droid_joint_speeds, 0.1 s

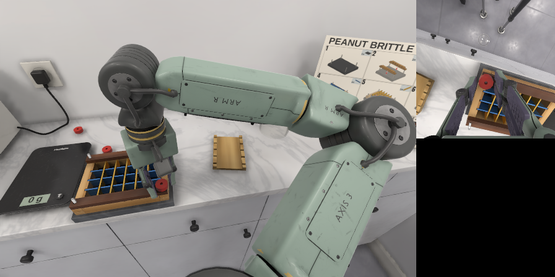R joints 40 105 -59 133 -57 101 -116, 473 153 86, 0 0 -100, -60 80 1, 35. Torso joints 615. Base. Head 9 43. Camera 238 12 450, 73 11 -68, 15 -99 0

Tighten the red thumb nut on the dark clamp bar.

[0.05, 0.10, 0.00, -0.01, 0.06, -0.07, -1.20, 0.71, -0.006, 0.000, 0.000, 0.00, 0.00, 0.00]
